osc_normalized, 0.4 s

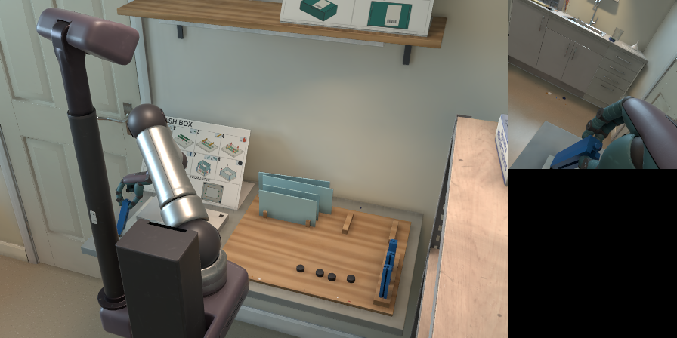R 428 447 146, -25 26 -93, 2 96 27, 16, tips 15 32 124, 24 63 125, 7 63 124, -10 43 56, -22 42 51. Base. Camera -816 -474 1202, 80 30 -53, 35 -94 -1

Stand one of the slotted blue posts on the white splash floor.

[0.008, -0.014, -0.044, 0.031, 0.028, -0.056, 0.98, 0.000, 0.000, 0.000, 0.000, 0.000, 0.000, 0.000, 0.000, 0.000, 0.000, 0.000, 0.000, 0.000, 0.000, 0.000, 0.000, 0.000, 0.000]
